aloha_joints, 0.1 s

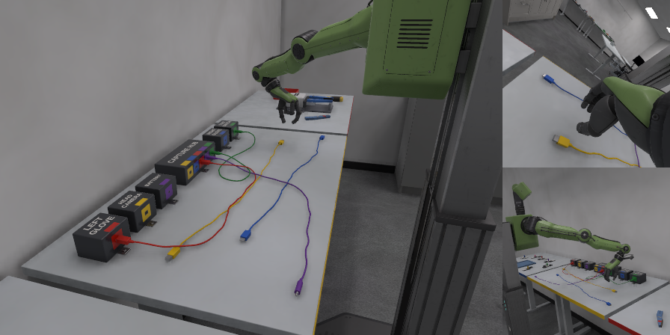R joints 63 33 5 -113 149, 424 -489 103, -9 12 -99, -99 12 10, 30, tips 15 24 125, 24 69 125, 6 69 125, -10 41 66. Torso joints 813. Base. Camera 94 866 517, 31 -86 -41, -94 -34 -1
[1.097, 0.576, 0.080, -1.965, 2.609, 0.31, 0.015, 0.024, 0.125, 0.024, 0.069, 0.125, 0.006, 0.069, 0.125, -0.010, 0.041, 0.066, 0.813, 0.000, 0.000, 0.000]

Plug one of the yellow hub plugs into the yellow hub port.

[1.098, 0.578, 0.086, -1.973, 2.608, 0.31, 0.015, 0.024, 0.125, 0.024, 0.069, 0.125, 0.006, 0.069, 0.125, -0.010, 0.041, 0.066, 0.804, 0.000, 0.000, 0.000]
